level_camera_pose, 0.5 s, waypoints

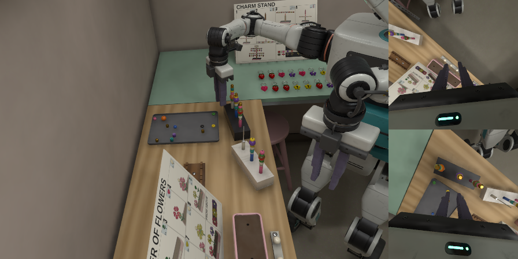R 39 720 985, 1 100 0, 40 -1 -92, 23. L 241 566 453, 0 100 0, 75 0 -66, 30. Base. Camera 864, -6 66 75, 100 9 0
R510680496501600500540499408023 L560641363500600500575500434030 B500500500

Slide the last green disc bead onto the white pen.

R503700514501600500505500400023
